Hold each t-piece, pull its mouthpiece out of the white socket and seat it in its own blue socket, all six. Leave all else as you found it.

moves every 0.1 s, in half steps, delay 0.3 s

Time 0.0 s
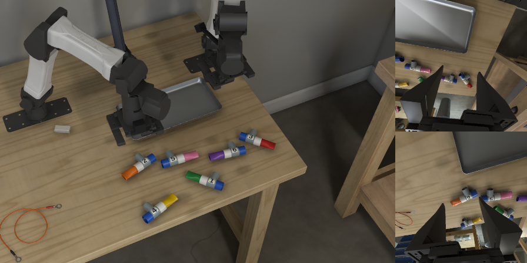C552 R473812487500600501590499544075 L532798528499600500590501543075

hold
R500502500500492500500
R498504500500478500497
R495510497500452500500
R493514492498422500500
R495518487498400498500
R497520483498388498496
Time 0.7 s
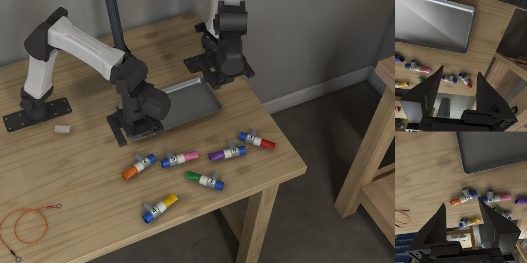C552 R472812487500600501586499552072 L532798528499600500590501543075

R505522478498382500500
R513524476498380500500
R521524476498380500500
R529526478498380500496
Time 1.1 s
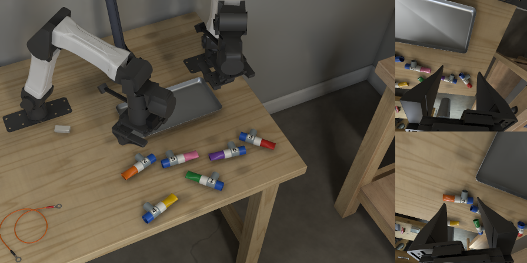C552 R472816484501600500528500596068 L532798528499600500590501543075

R533528480498390500500
R532532484498410500500
R526532491500436500500
R515528497500464500500
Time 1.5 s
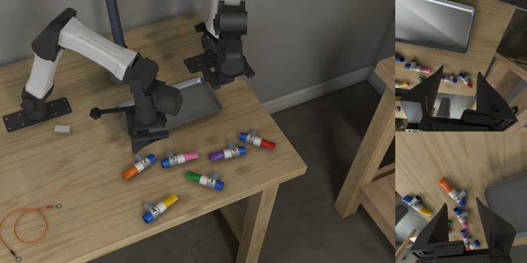C552 R475820481501600500462501593064 L532798528499600500590501543075

R508520500500484500500
R502512500500494500500
R502506500
hold
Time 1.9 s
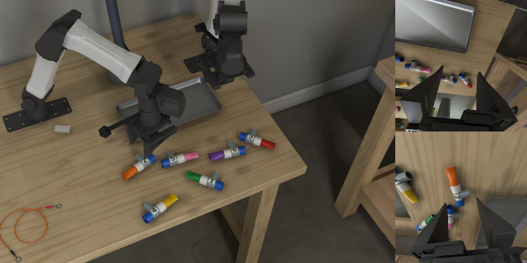C552 R479825479502600500431501573064 L532798528499600500590501543075

hold
R502508500
R504516499502498500500
R505532497505496503500
R506546499505496503500
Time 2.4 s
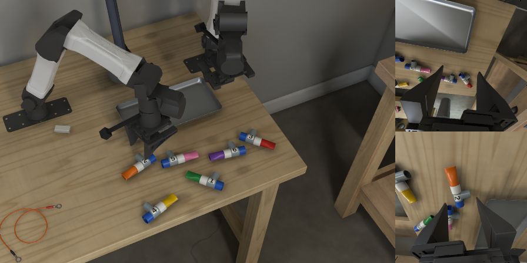C552 R479826479501600500431501572064 L532798528499600500590501543075

R506554499505496503500
R504550499
R502540498
R502528500502498500500
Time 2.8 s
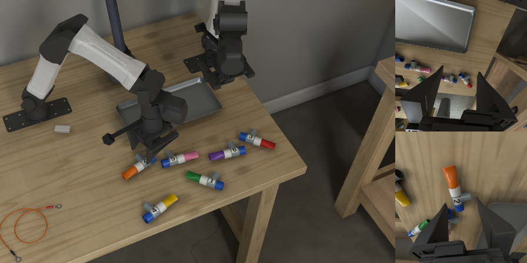C552 R480832479500600502429498571064 L532798528499600500590501543075

R502518500
hold
hold
hold
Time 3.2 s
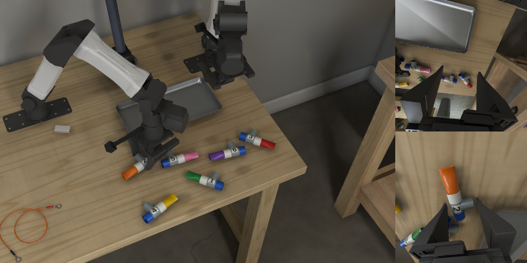C552 R480838479499600504429497570064 L532798528499600500590501543075

R500502502500500500460
R500502500500500500460
R500502500500500500460
R502502500500500500490
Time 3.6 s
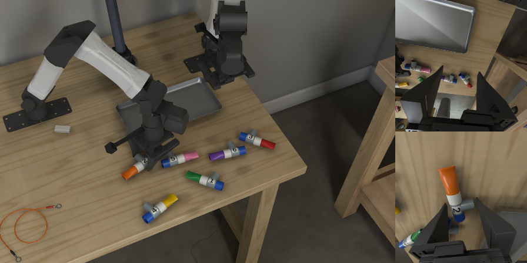C552 R480839479499600503429497570063 L532798528499600500590501543075

R502502500500500500490
R502498498500500500490
R502490498
R500478500502504498500
R498464502502514498500
R493456505504536499500
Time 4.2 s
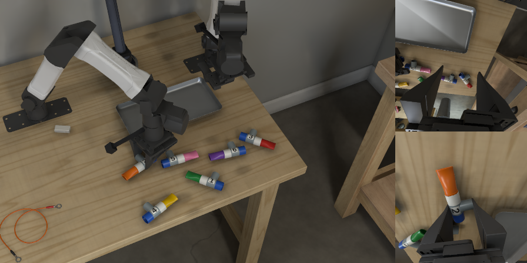C552 R481838479499600503429497570046 L532798528499600500590501543075

R486454507508558500500
R479460512515584499500 L495500493496498501500
R479466514518602500500 L490502481489494504493
R484470517520614502500 L474506458476486507500
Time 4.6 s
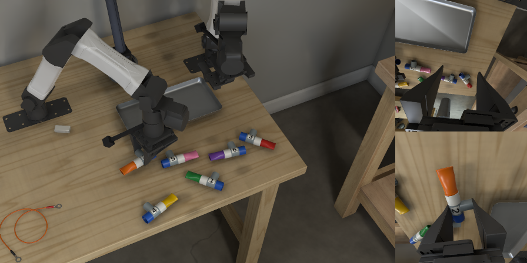C552 R480832479500600506439495579046 L532798528499600500590501543075

R492472517523618505500 L457510434462478514491
R501472516525618507500 L437512411447472526500
R505470513527618510500 L422510397439468536491
R513470507530618513500 L410506397435470545500
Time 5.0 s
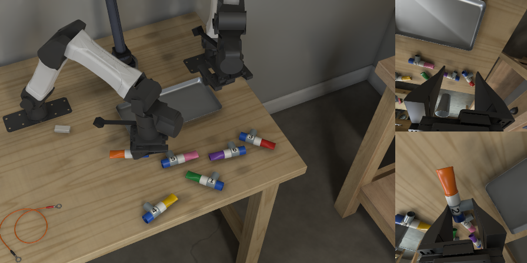C552 R476827482506599515500485599046 L529799523497599490588508547060

R520470500532618513500 L405504408436474552491
R526472493534616513500 L406500433439480556500
R530474486537614516500 L411498456445486558494
R531474478539612517500 L421498477453494555500
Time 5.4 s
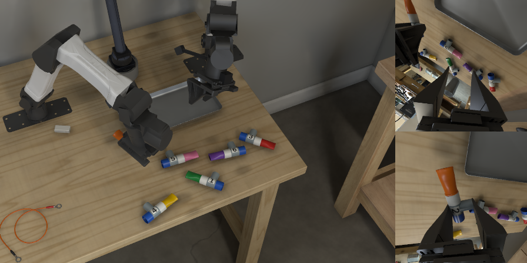C552 R478822483515596525568472567046 L515801504481585451572546553042

R531474470539608517500 L431502489463500547500
R525478469535592516500 L448504493476504534500
R519482469530572513500 L463508490485504521500
R512486480521548507500 L476508489
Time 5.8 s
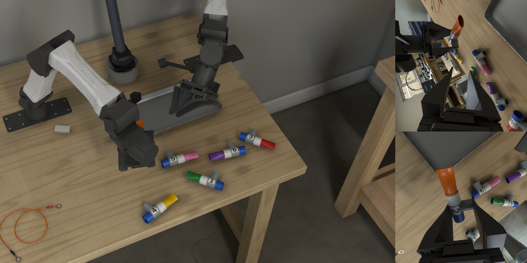C552 R483817480526591531596474497046 L499801496462553425545582536036

R506490489514528503500 L486506491
L493504496500500502500
hold
hold
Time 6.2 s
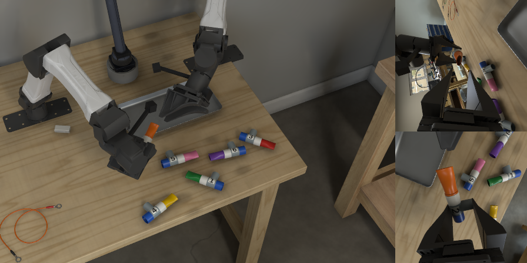C552 R486814475533588534587485453046 L493803494455541421535590527036

L498500498
L493500492501498506500
L485500485502498511500
L478502477501498515500
L473504472501498515500
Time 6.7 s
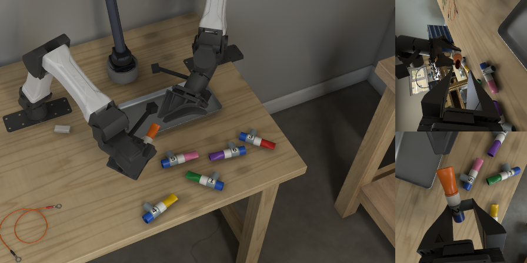C552 R486814475534588534586486451046 L492803494454541421534590527036

L477506475500498510500
L484504480
L492502488
hold
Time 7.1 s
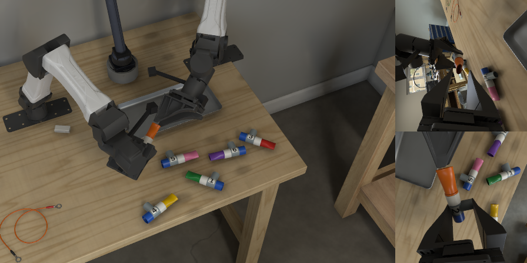C552 R486814475534588534586486451046 L489804490452538421527592528036

L499498496
hold
L499498496500498502465
hold
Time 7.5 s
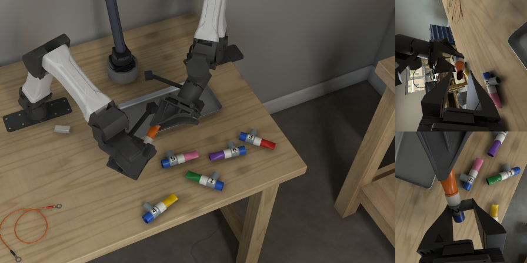C552 R486814475534588534586486451046 L487805489452538421526592528036

L500498498
hold
R502496500500502500500 L500500500500500500500
R496504491495502503500 L498498502500500502500
R489514477488502508500 L497496503501502504500
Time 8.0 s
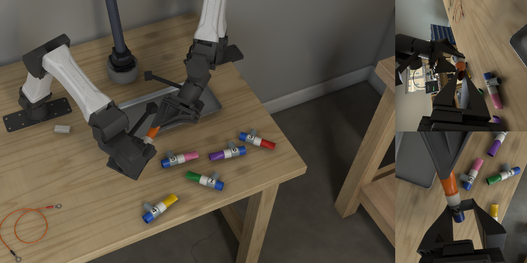C552 R486814475534588534586486451046 L487805488452537421525593528012

R483524466481502512500 L496494507505502507500
R477532452476502515500 L492492510505502513500
R473538443472502517500 L491490514512500521500
R471544436467502520500 L490490516516498530500
R469546434 L490488518519496535500
R469548432 L490486520521496537500
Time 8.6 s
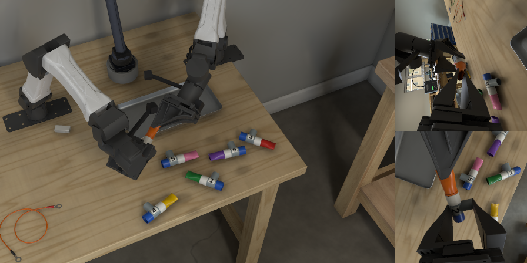C552 R485815474533588533586487450046 L487804488452537420521593530012

R471546433463500521500 L490484518520496539500
R485530454468500516500 L493482515517494536500
R492516478482500508500 L498488510516492532500
R494508489493500503500 L500488510513492527500
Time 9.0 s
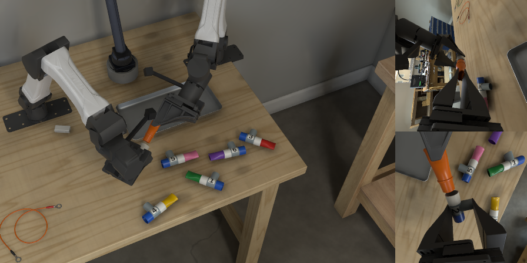C552 R482818468528592526586488450046 L487803490450537422501591542012

R499502496500500500500 L501490506508494518500
hold
hold
hold
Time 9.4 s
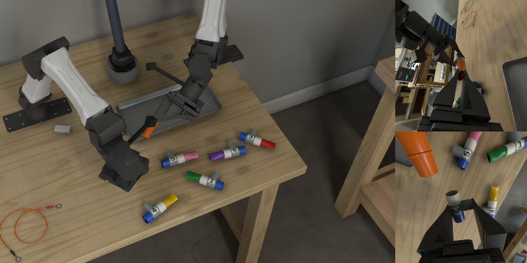C552 R481821465524595517587487452046 L487801492448535422482585550012

R494500507499484496500
R491500514496466491500
R482498527490436481500
R472494535485410474500
R466492536480392467500
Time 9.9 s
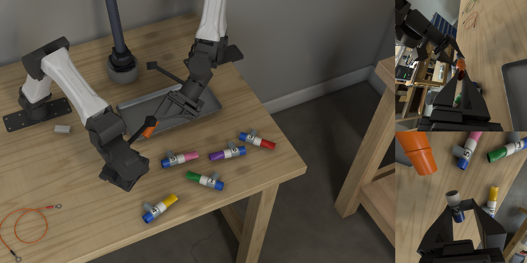C552 R481821465524595518588486454046 L487801492448535422480584551012

R466494534478384460500
R468500526475380456500
R470502518473380455500
R478502508471382453500
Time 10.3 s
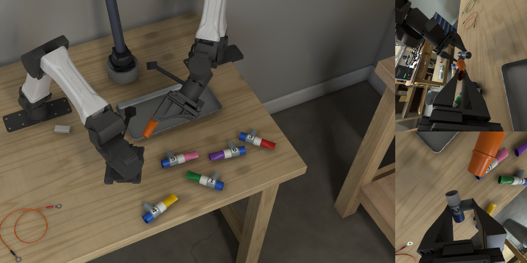C552 R476821470527593523596471504046 L487801492448535422480584551012

R485500501470384451500
R496498499469386446500
R504496499467386444500
R515496499465388441500
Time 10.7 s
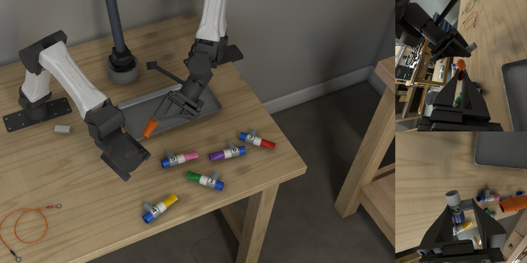C552 R470821474533590530554456572046 L487801492448535422480584551012

R523496499465390441500
R530496502465396441500 L498498500
R532496505467406444500 L497500497
R527494506473426453500 L495502493
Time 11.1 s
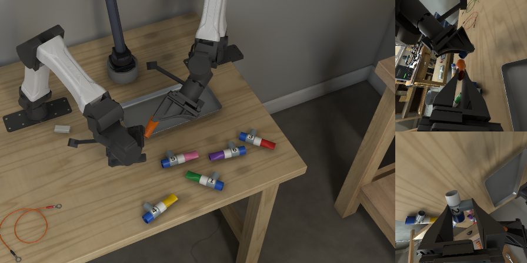C552 R471821473539584539466474590046 L487801492448535422480584551012

R521494507480448467500 L494502491
R513496505490472481500 L494500491
L495498493
hold
